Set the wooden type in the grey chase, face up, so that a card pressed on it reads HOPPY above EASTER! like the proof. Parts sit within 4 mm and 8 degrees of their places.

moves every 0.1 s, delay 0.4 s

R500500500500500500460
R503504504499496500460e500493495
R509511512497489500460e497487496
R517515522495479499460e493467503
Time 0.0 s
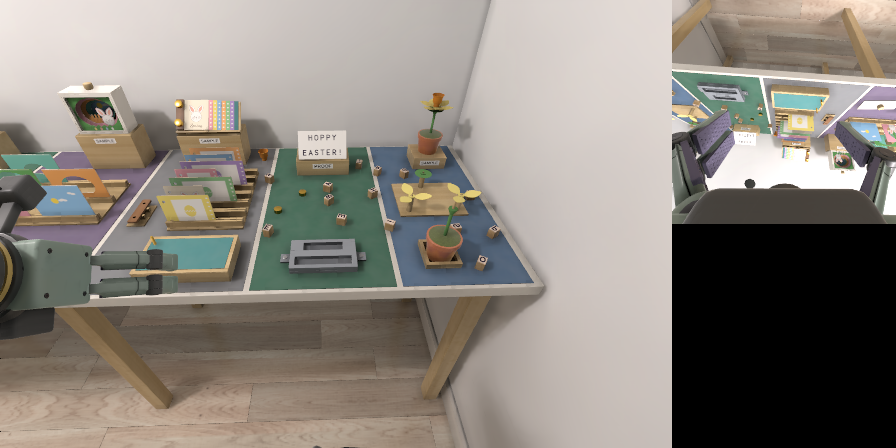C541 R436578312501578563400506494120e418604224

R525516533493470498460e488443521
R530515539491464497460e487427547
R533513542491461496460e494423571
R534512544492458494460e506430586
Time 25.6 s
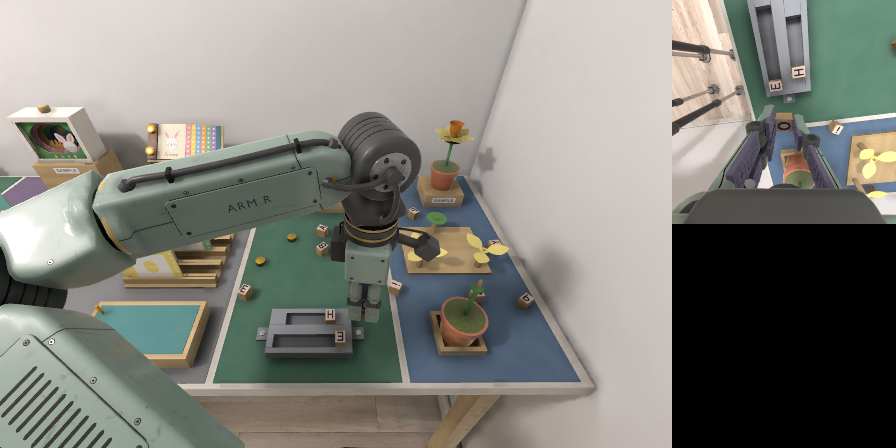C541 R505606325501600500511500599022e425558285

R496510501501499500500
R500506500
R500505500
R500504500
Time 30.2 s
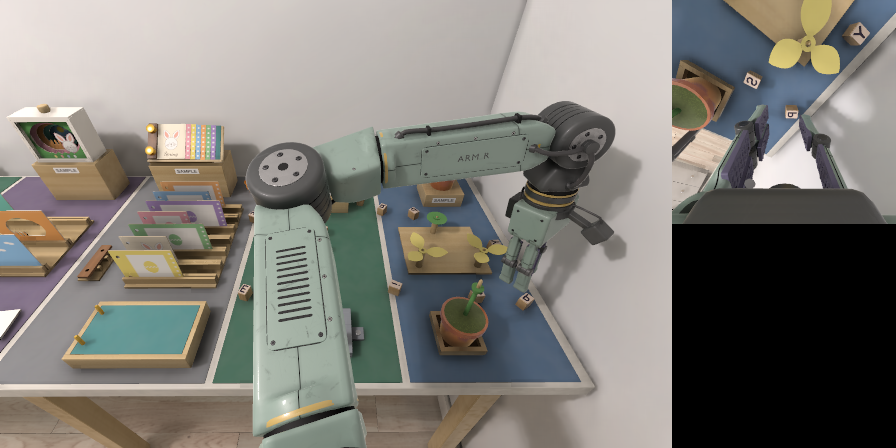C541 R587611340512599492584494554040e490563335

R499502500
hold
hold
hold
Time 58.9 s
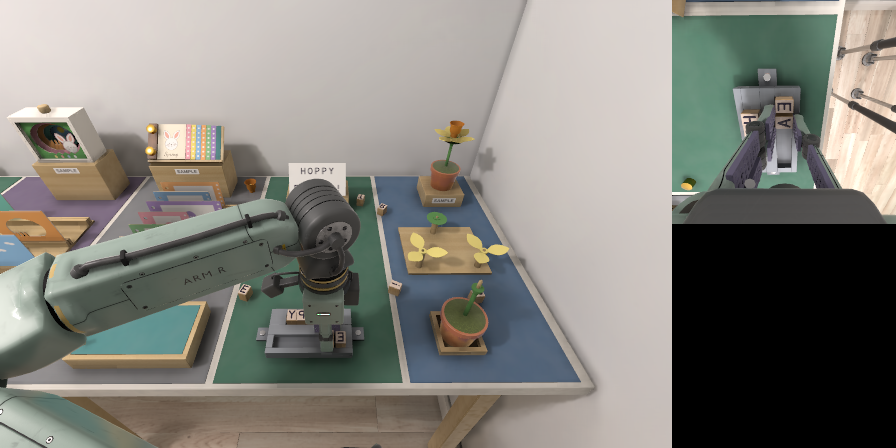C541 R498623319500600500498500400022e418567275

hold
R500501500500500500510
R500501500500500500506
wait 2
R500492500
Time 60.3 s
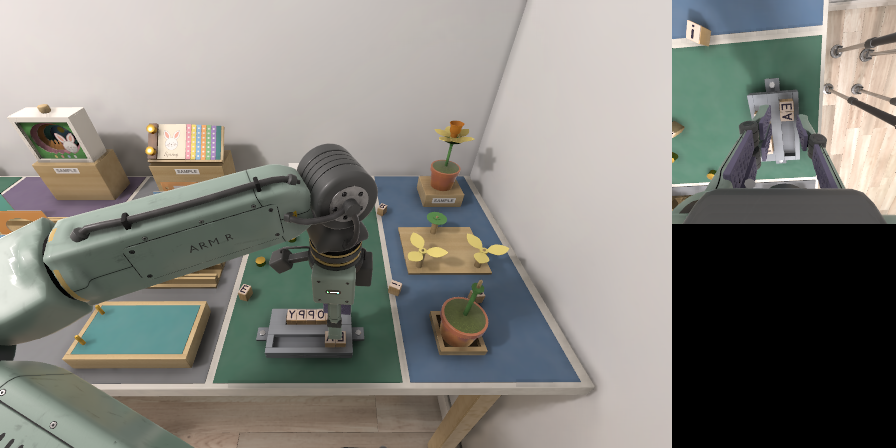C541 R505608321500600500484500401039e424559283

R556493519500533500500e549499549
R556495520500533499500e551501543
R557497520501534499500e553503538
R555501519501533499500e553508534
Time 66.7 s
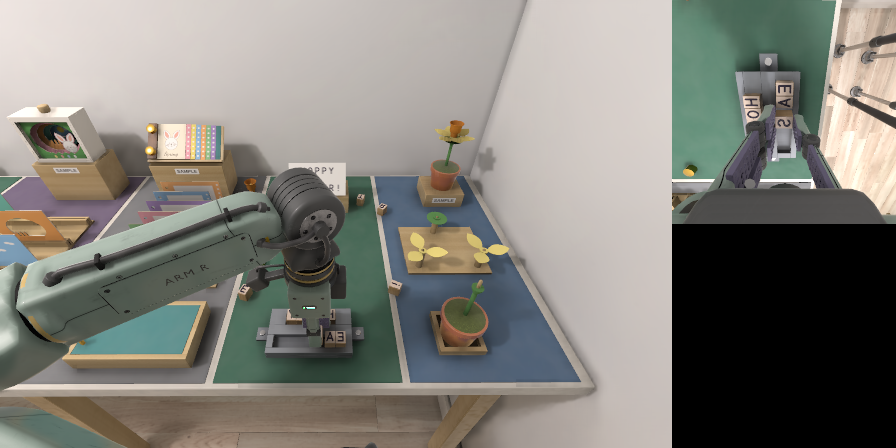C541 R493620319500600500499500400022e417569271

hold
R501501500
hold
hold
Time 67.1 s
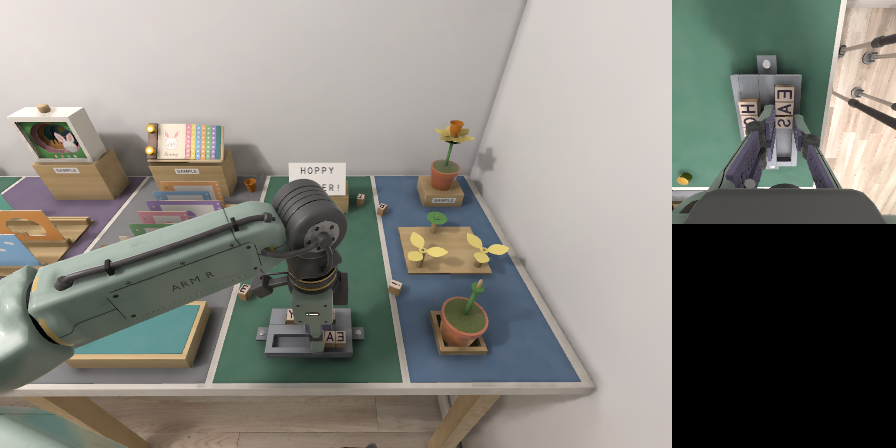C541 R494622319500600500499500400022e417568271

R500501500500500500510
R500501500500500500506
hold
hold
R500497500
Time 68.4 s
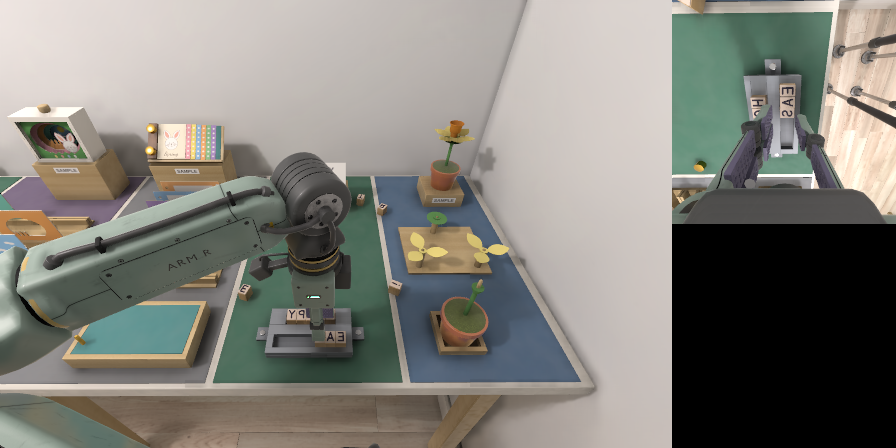C541 R495611323499600500497500400036e420561277

R515499562501506503500e532497544
R516500564501506503500e535499543
R515501563502506503500e536501539
R515501562503506502500e538501536
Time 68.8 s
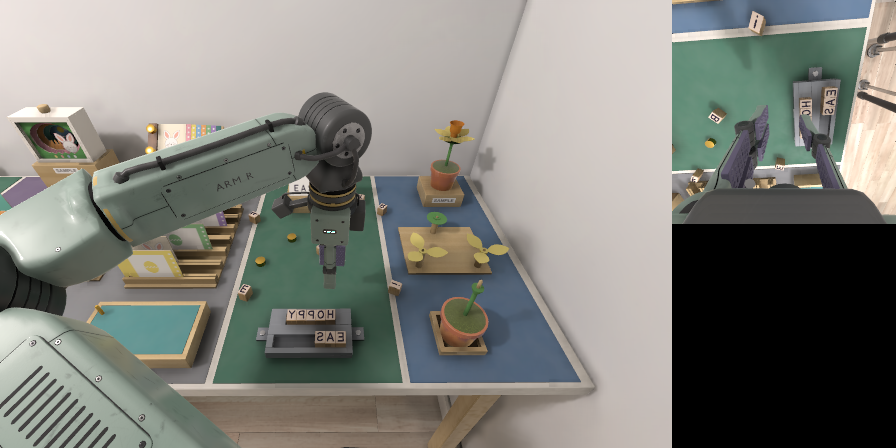C541 R501605346497600499490499400040e432557297

R515501563502506502500e542503535
R514502563502506503500e547503534
R515504564502506503500e552506532
R515506562503506503500e555508529
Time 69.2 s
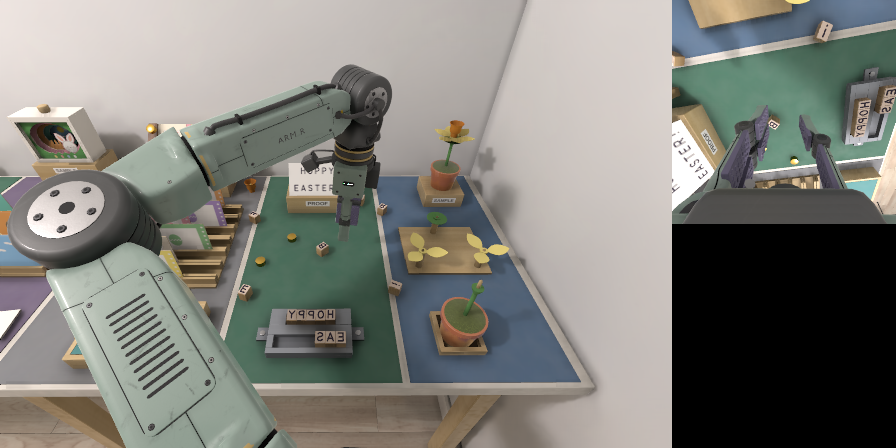C541 R508604373493600500481499402040e449557315

R513511557503505503500e556511525
R512516550503505502500e554514521
R507522533e534515512
R503525517502502501500
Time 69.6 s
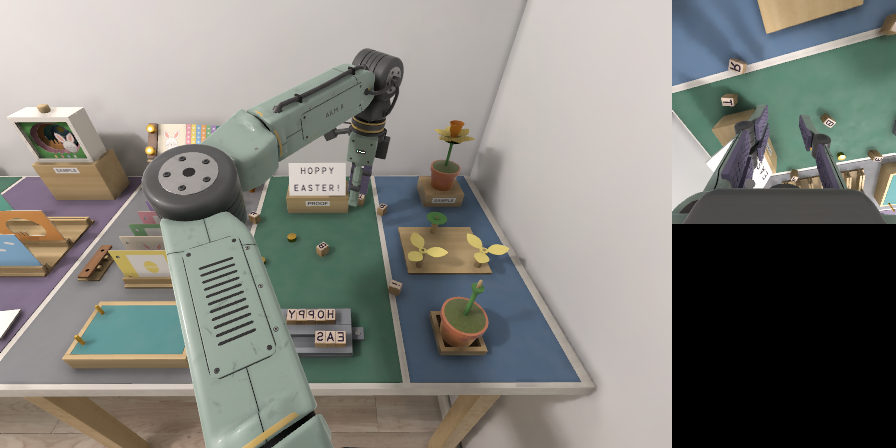C541 R515605400490599501473498404040e472559329

R500519507
R500510502
hold
hold
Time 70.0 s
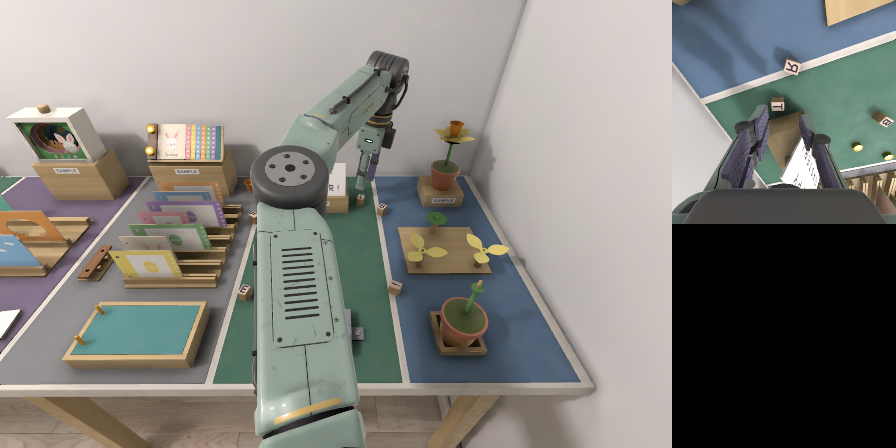C541 R519613418488599503467499405040e489566335

hold
R499510501499498497500
R498519500498496494500
R498519500498497495500
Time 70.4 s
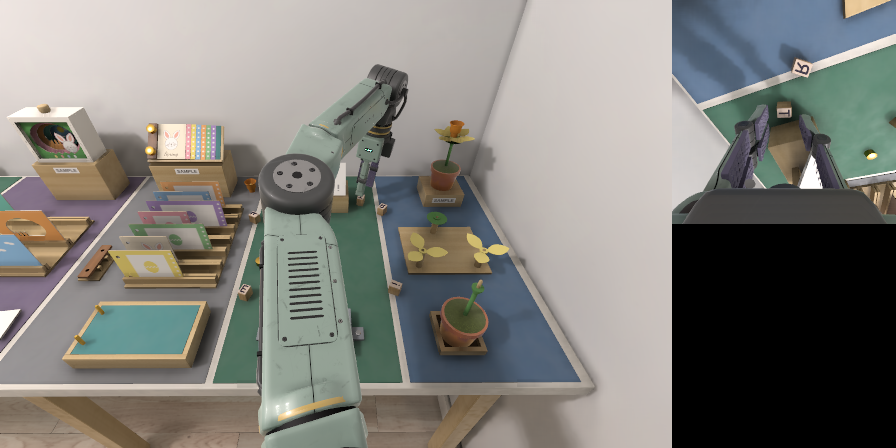C541 R519617419487599504467500406040e488567335

R500512500499499498478
R501507500
hold
R500501500
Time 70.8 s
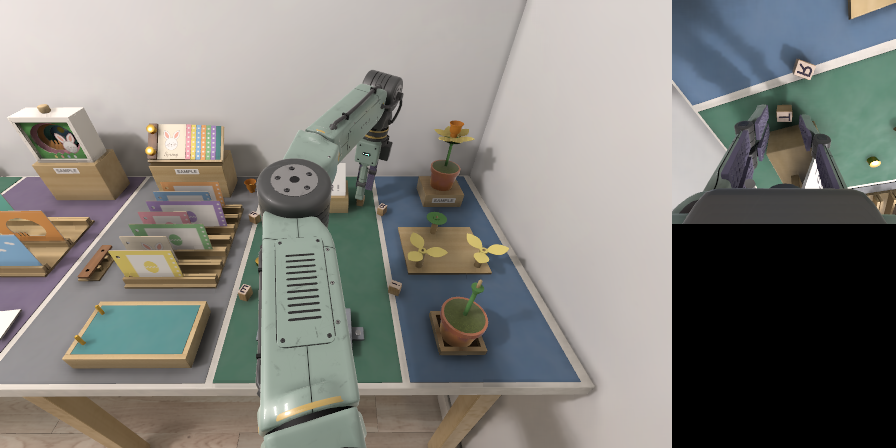C541 R519622419492600502470500405040e486571336

hold
hold
hold
R500500500500500500495
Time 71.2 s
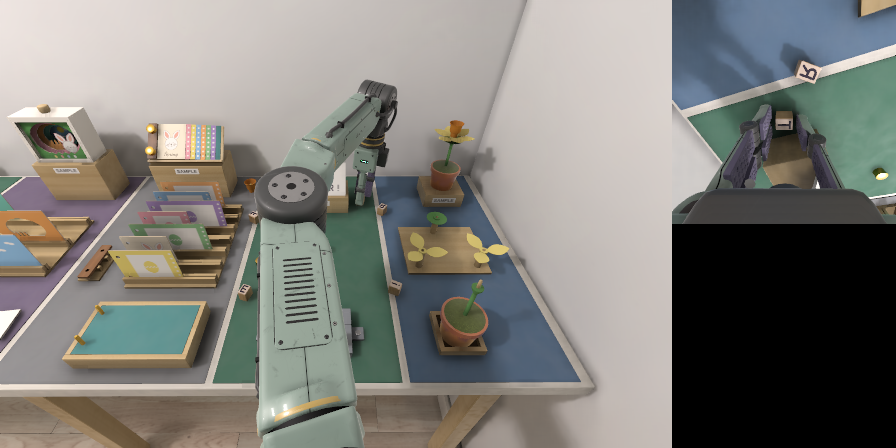C541 R519624419493600502470500404024e486572336

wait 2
R500485500
R501469499500499500500
R502461492500494500500e501478496
R503463484500487500500e491477493
R503473474500477500500e479482491
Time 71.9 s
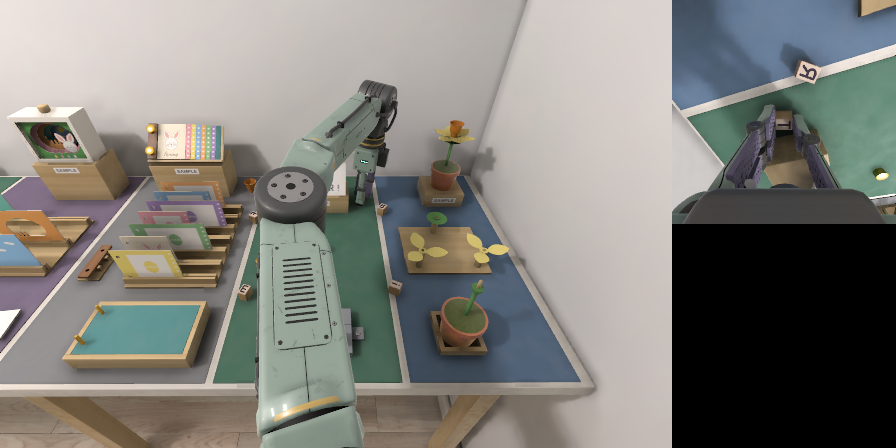C541 R519622419493600502470500404022e487571336

R504484464500468500500e469488489
R502493456499462499500e463490486
R499499453499458499500
R496501453499457499500
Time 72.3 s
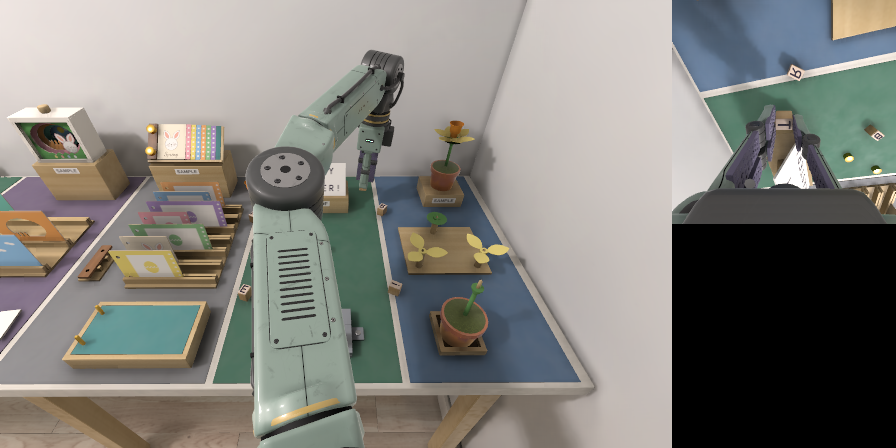C541 R520607413493600501490501401022e483562333

R493502453498455499500e464493480
R489502454498455499500e465490477
R487501456499457499500e466491475
R485502457499457499500e467490472
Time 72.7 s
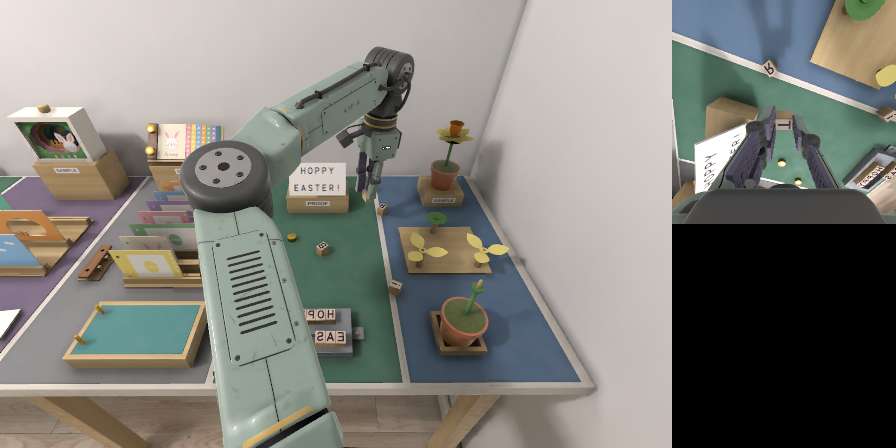C541 R520605393493600498548502412022e466558326

R482503457498456499500e468489469
R481502457499456499500
R480502457499456500500e467501467
R479503458499456500500e468503465
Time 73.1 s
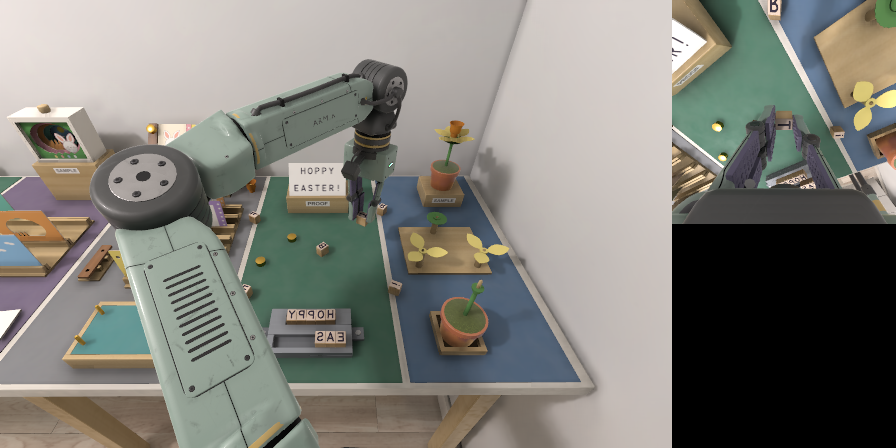C541 R514606374497600495592501460022e451554315

R479503460499456499500e469505462
R478503459499456499500e471507460
R478503459499456499500
R479504458499456500500e475505453
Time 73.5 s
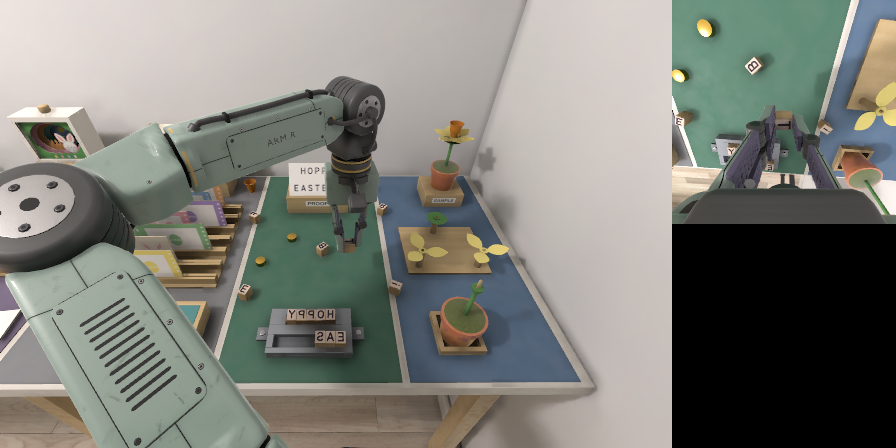C541 R505607355501600494597500525022e436552300

R480504458499457500500e479507453
R482504460499457499500e484500449
R485505463499461499500e491492449
R489507470499470500500
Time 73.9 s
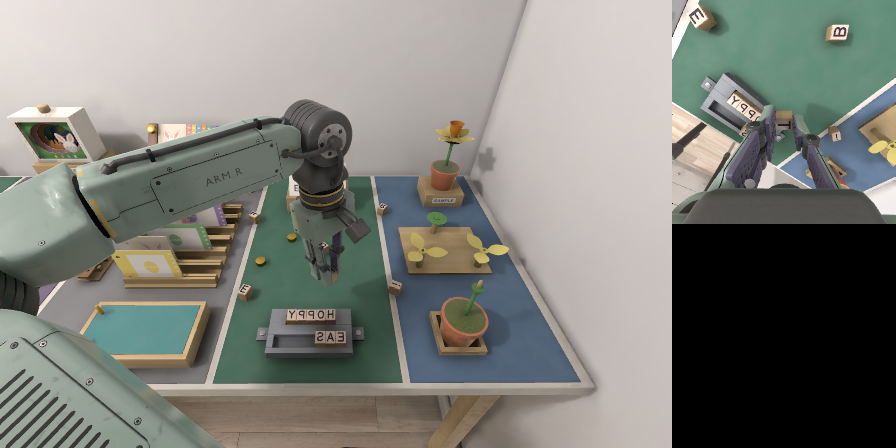C541 R496609337505600497562500579022e424554281

R493508480499480500500
R496508490499489500500
R499507497
R500506500
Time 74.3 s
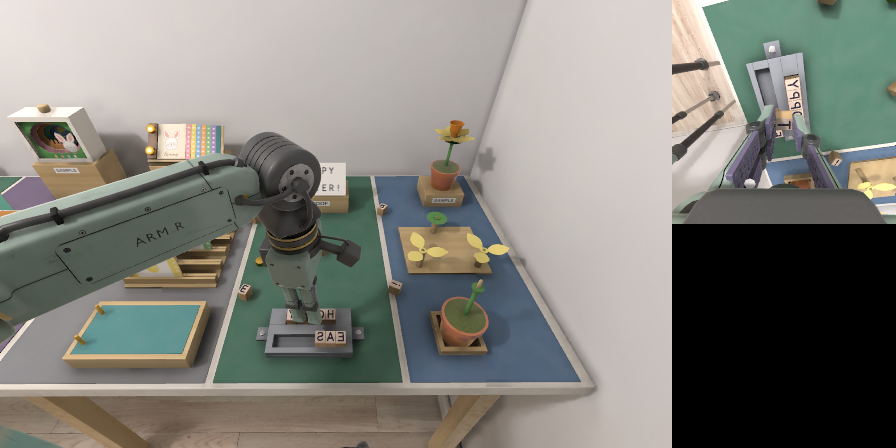C541 R489611322507600500510499599022e419552260

R500506501
R500504501
R500502500
hold
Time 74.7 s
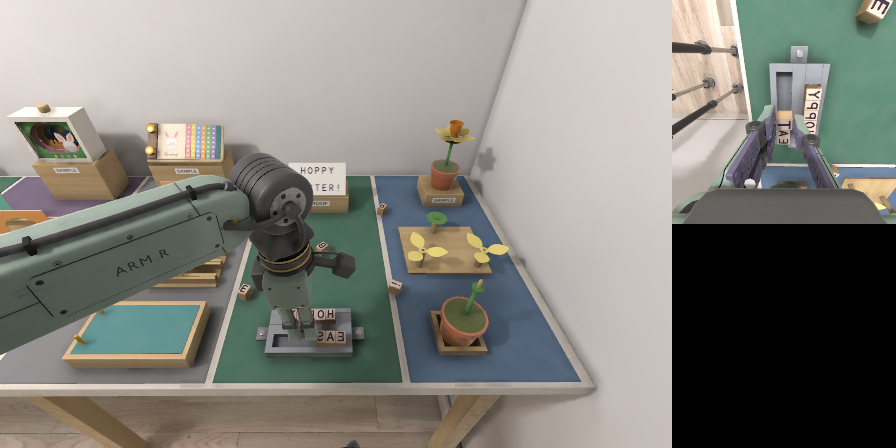C541 R488614319507600499501500600022e419552256

hold
hold
R502505499
R503510499
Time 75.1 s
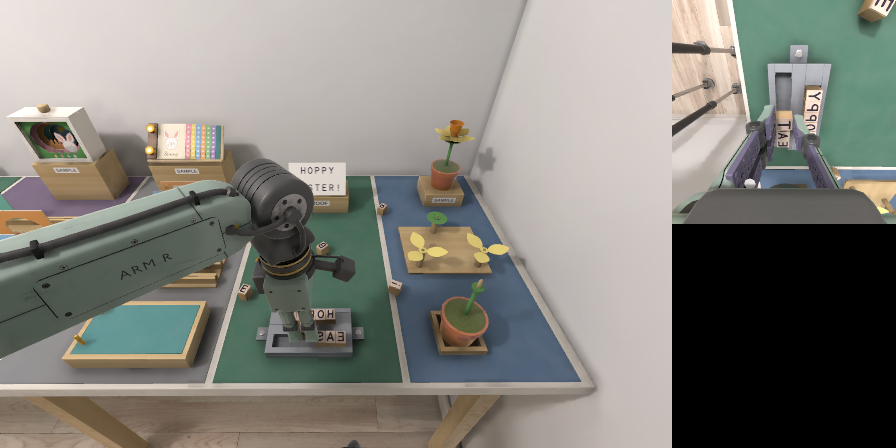C541 R488615319507600500501500600022e419553257

R502511499
R501510500
R501509500
R502508500
R503505500
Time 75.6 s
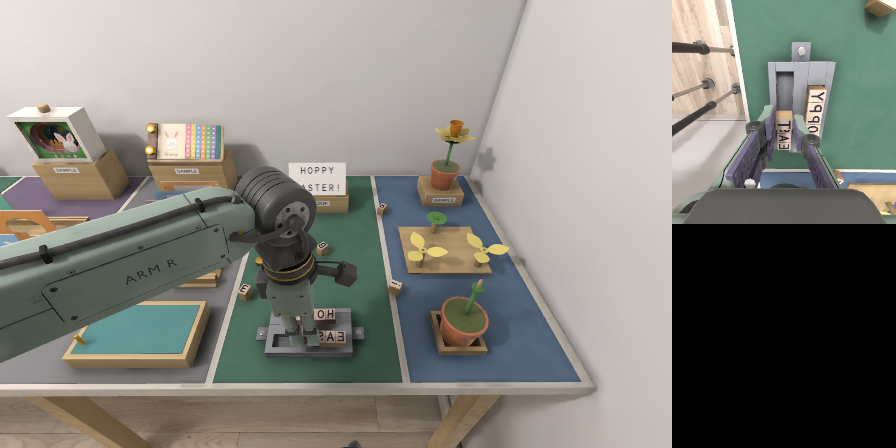C541 R489619319507600500501500600022e418554258

R503503500
hold
hold
hold
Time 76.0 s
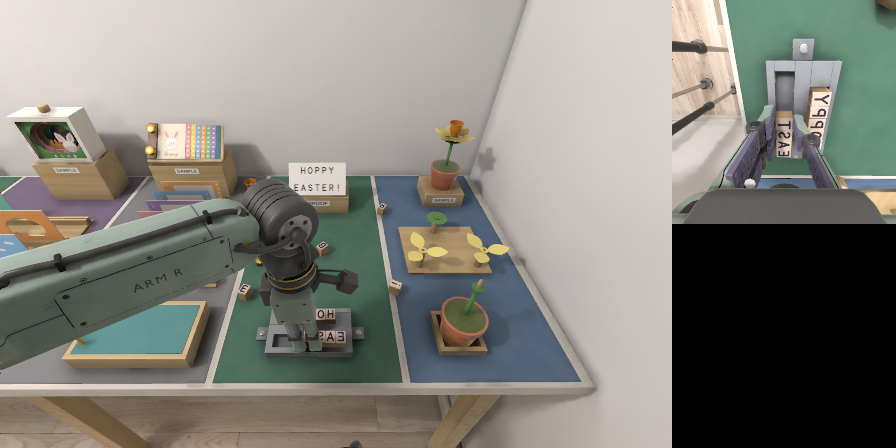C541 R490622319507600500501500600022e418555259

R501500500500500499510
R501500500500500499506
hold
hold
R500493500
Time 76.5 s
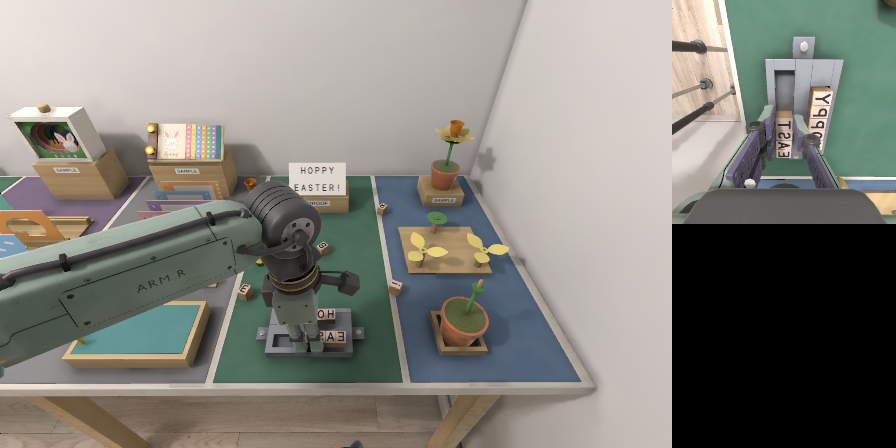C541 R490622319507600500501500600022e418555259

R499481501
R496474504500501501512e502488495
R489474508500503501500
R479480516500506501500
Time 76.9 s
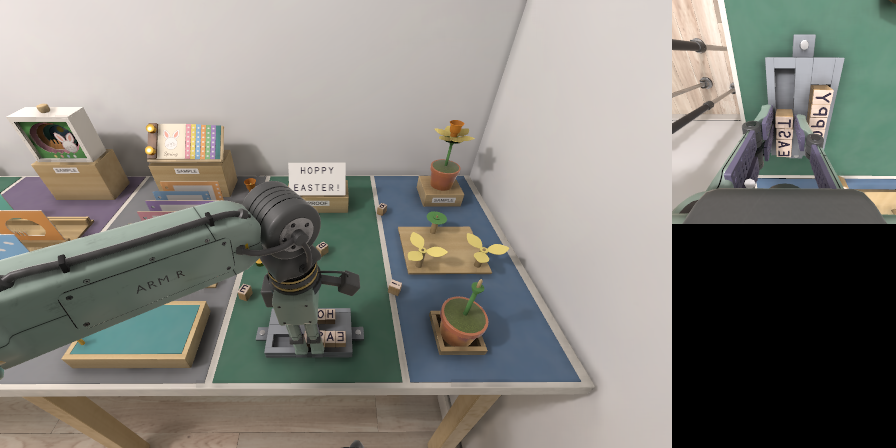C541 R490621319507600500501500600028e418555259

R468488526500510502500
R461496532500512503500
R457502535501512503500e498510509
R456507534501512503500e498510509
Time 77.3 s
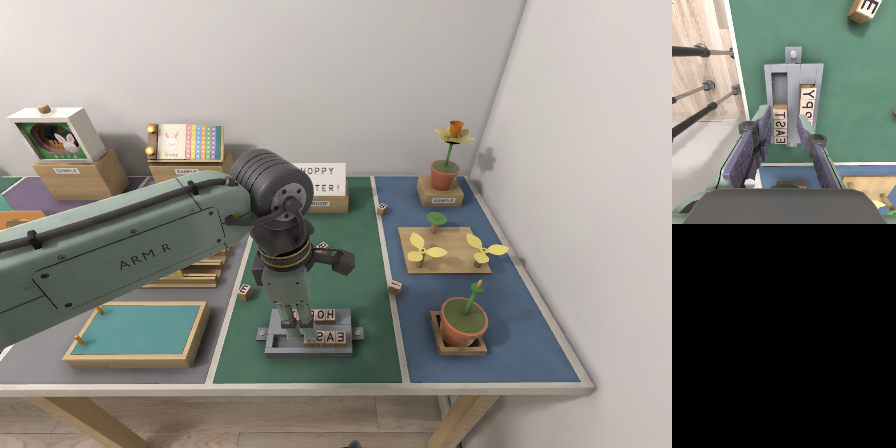C541 R485611323506600500506500600040e419552258

R459509531501512503500e498510509
R470512524501509503500
R481515516501506502500
R491514508
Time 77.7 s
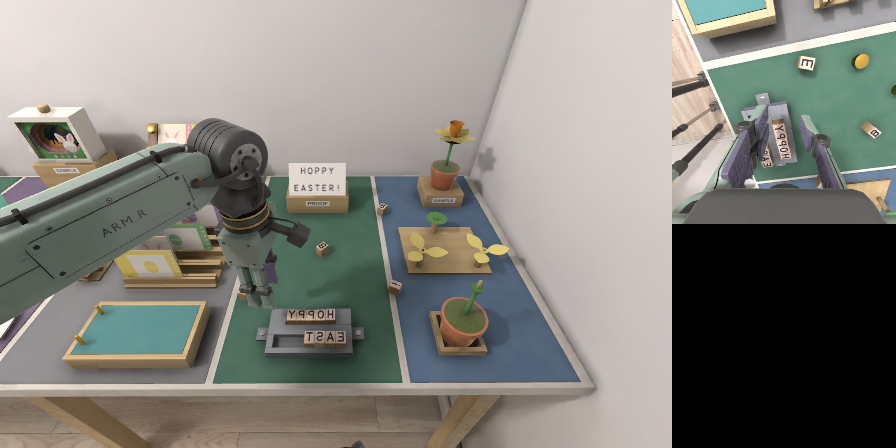C541 R467611337503600499524500597040e418557261

R497510503501501501500
R500504500
hold
hold
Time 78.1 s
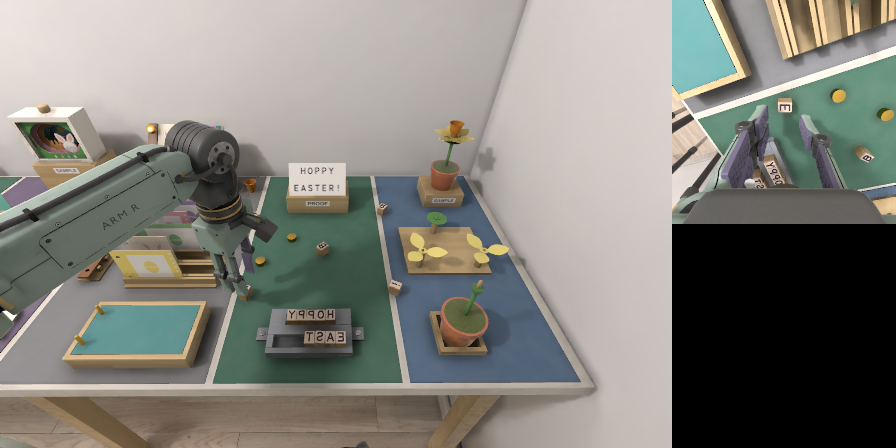C541 R458616345501600499533500594040e417562264

hold
R499509500500499500500
R499518500
R500518500500499500500
R500512500500500500478
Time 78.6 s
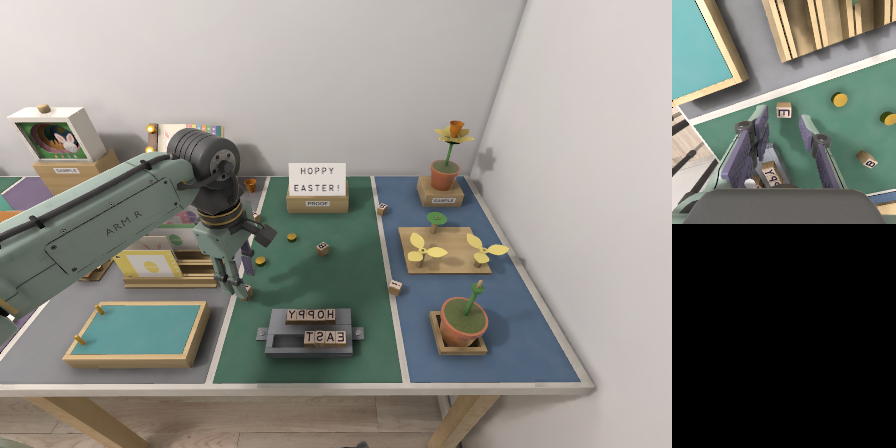C541 R458617345500600500533500594040e417562264

R500507500500500500500
hold
hold
hold
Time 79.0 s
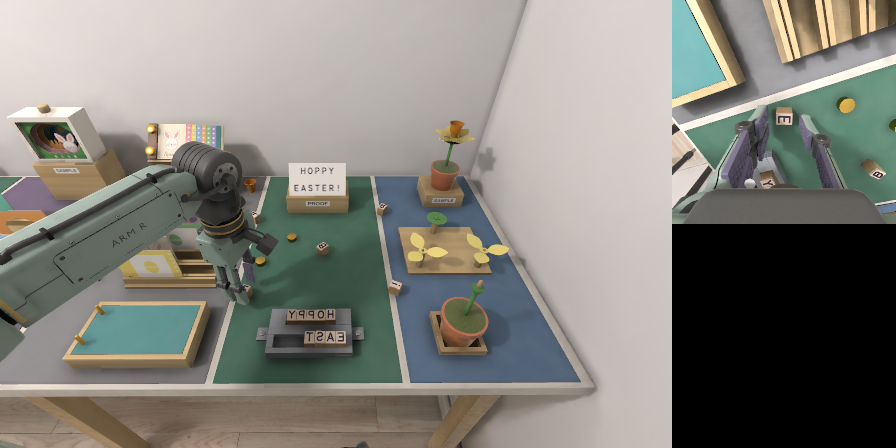C541 R458623345500600500532500595040e416565264

hold
hold
R500500500500500500495
hold
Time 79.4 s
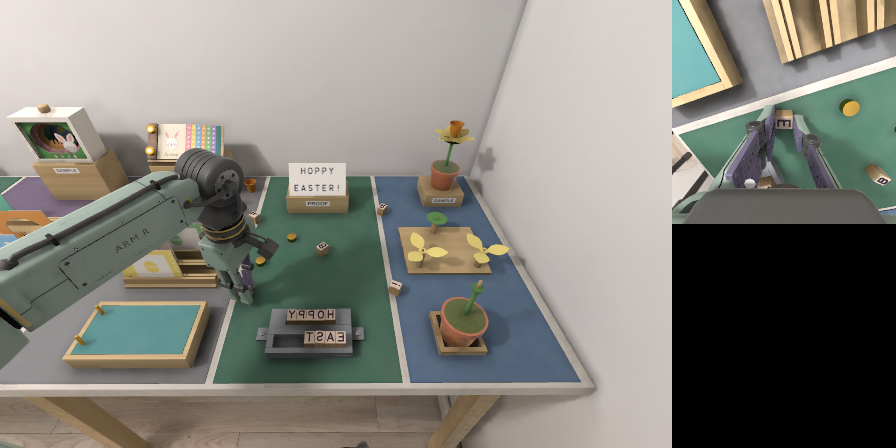C541 R458625345500600500532500595022e416566264

hold
R500484500e502489498
R501468499500503500500e504482498
R504460495500513500500
R508464492500524500500
R511475489500535500500
R514486487499542500500e499505501
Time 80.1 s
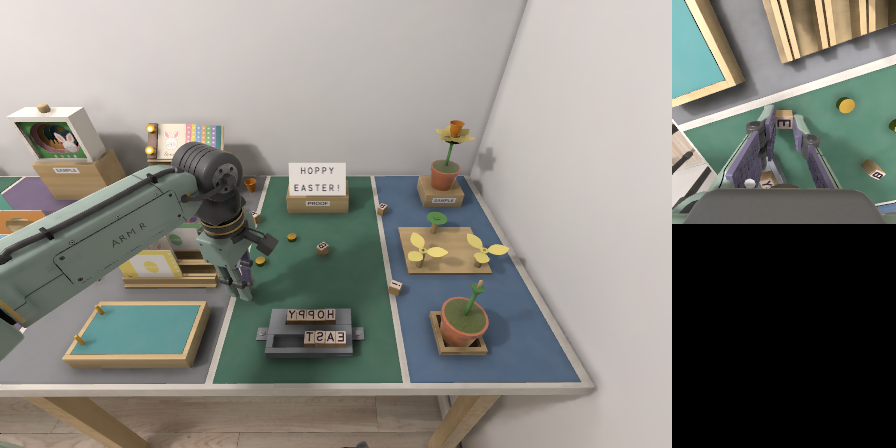C541 R458618345500600500534500594021e417562264

R515494486499545500500e498507501
R515498486500546500500e500497496
R515500486500547500500e500498496
R515501486500546500500e499505499
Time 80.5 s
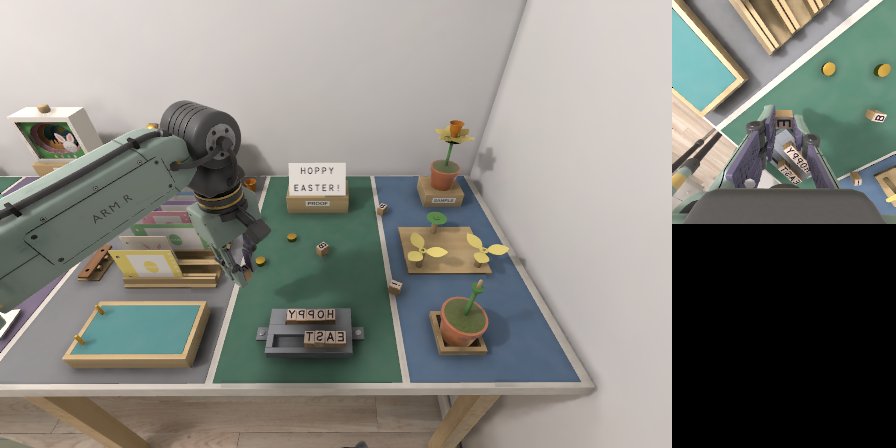C541 R463606340500600500574500567021e417561263

R515502486500546500500e500500497
R515503485499546500500e499501498
R515503485499547500500e499504500
R515504486500547499500e500501498
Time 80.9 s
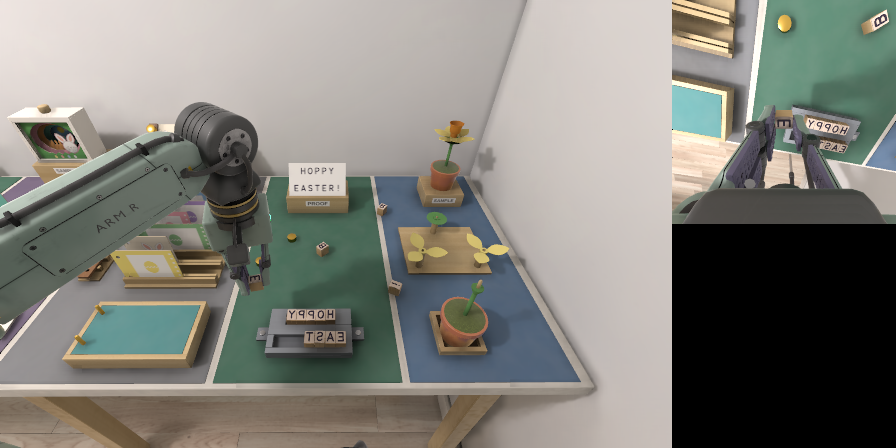C541 R469606334500600501600500504021e416562262

R515504486500545499500e499505500
R515504486500546500500e499504501
R514506487500545500500e500502501
R514507487500543500500e499509504
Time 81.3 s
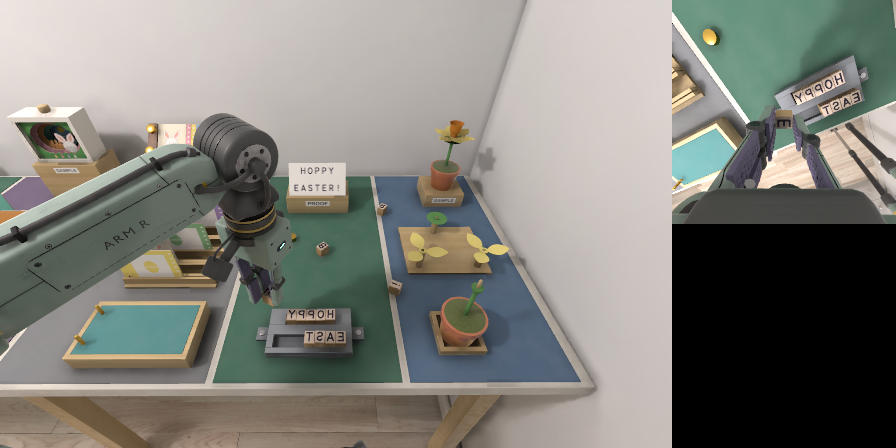C541 R476607327500600500579500439021e416562261

R512509489500535500500e497516506
R508511492499525500500e498515507
R504510496499513500500e498510503
R501508499
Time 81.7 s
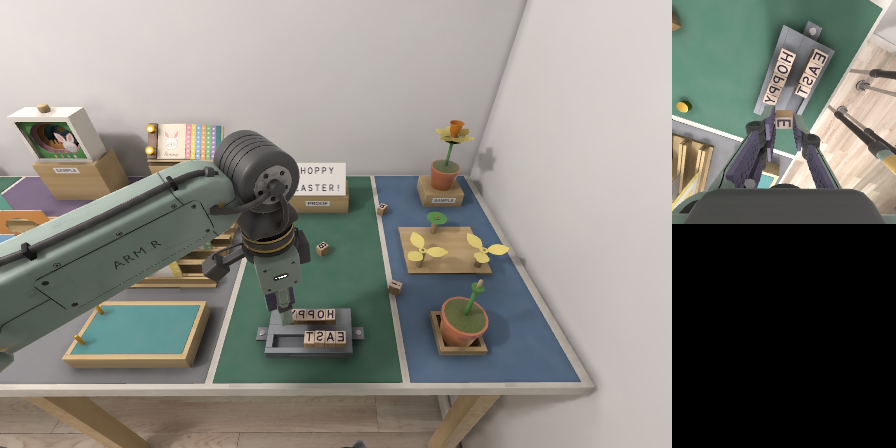C541 R482610321500600500523501403021e416565262

R500506500
R500505500
R500504500
hold
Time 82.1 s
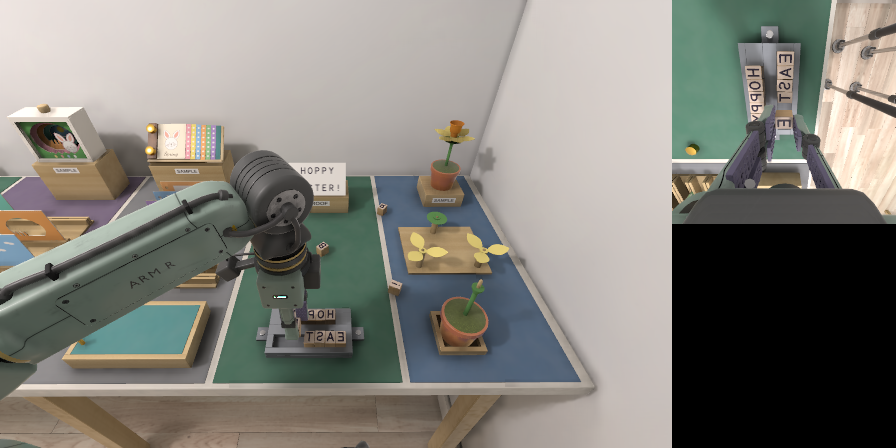C541 R484614319500600500499500400021e415569263

hold
hold
hold
R500505499
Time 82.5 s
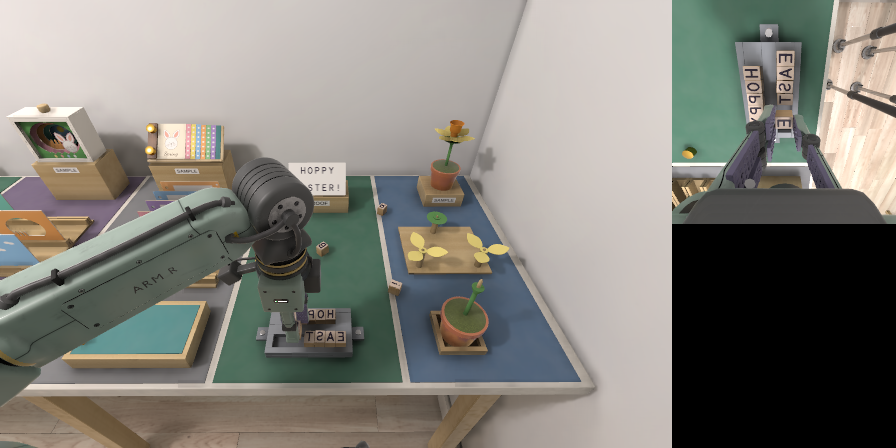C541 R484615319500600500499500400021e415570263

R500510499
R500511499
R500510500
R502508500
R503507500
R503506500
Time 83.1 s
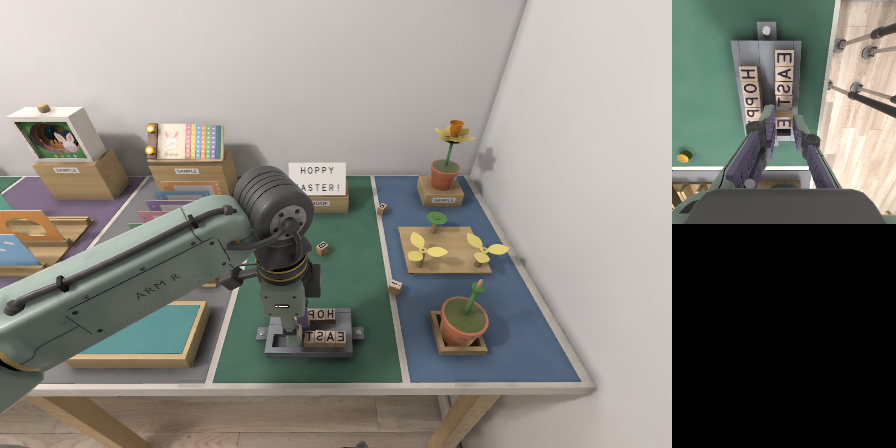C541 R484619319500600500499500400021e415572263

R502503500
R501501500
hold
hold
